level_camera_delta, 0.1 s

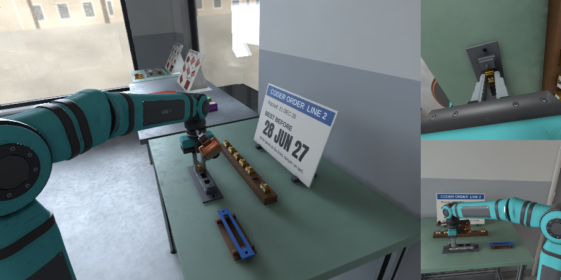R -71 486 756, 0 100 -1, 95 0 32, 17. Camera 524, -3 45 89, 100 7 0

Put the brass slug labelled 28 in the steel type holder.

R500500500500500500519
